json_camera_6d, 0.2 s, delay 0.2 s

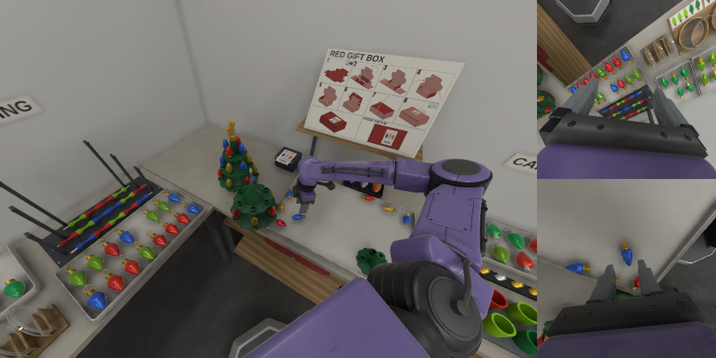R 136 111 739, -1 69 72, 12 71 -69, 40. L -553 121 280, 1 70 72, -96 20 -19, 94. Base. Head -28 46. Camera 710, 0 -69 -72
{"right": {"position": [0.136, 0.111, 0.739], "rotation": [0.992, -0.082, 0.094, 0.124, 0.715, -0.689], "gripper": 0.040}, "left": {"position": [-0.553, 0.121, 0.280], "rotation": [0.274, 0.690, -0.669, -0.962, 0.201, -0.187], "gripper": 0.094}, "base": [0.000, 0.000, 0.000], "head": [-0.487, 0.803]}

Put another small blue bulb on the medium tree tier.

{"right": {"position": [0.139, 0.142, 0.768], "rotation": [0.992, -0.089, 0.086, 0.124, 0.715, -0.688], "gripper": 0.040}, "left": {"position": [-0.553, 0.121, 0.280], "rotation": [0.274, 0.690, -0.669, -0.962, 0.201, -0.187], "gripper": 0.094}, "base": [0.000, 0.000, 0.000], "head": [-0.487, 0.800]}
